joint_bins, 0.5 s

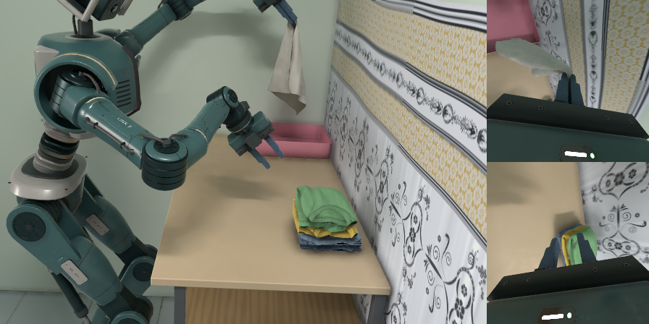R joints 70 46 -70 120 -136 79 -22, 521 -139 166, 66 14 -73, 74 -1 67, 35. L joints 129 42 -94 77 89 -80 -78, 600 259 481, 70 -2 -71, 64 -41 65, 2. Torso joints 340. Base. Camera 341 -1385 646, 8 93 -37, 100 -6 6

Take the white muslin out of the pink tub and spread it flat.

128 128 128 128 128 129 128 81 139 123 124 155 124 133 182 10 127 128 128 128
